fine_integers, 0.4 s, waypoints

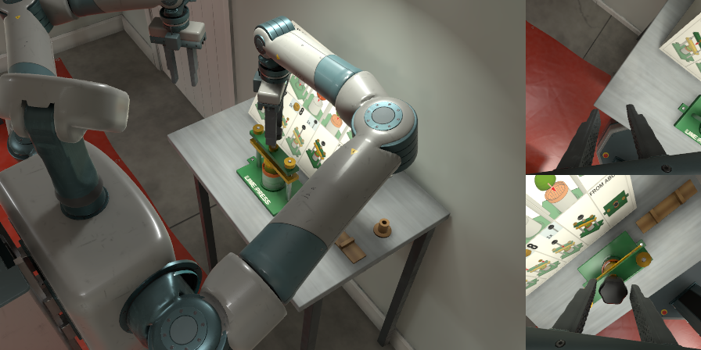R 541 151 197, 0 0 -100, -79 -61 0, 54. L 492 458 188, 0 0 -100, 61 -79 0, 43. Base. Camera -43 -534 1078, 41 51 -76, 77 -63 -1
54071,15115,19731,28166,-13889,-70,5371,49168,45806,18787,29708,10189,28,4254,0,0,0

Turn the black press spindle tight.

54064,15119,19701,31350,1961,-6,5370,49185,45810,18785,29708,10187,29,4254,3,0,-2
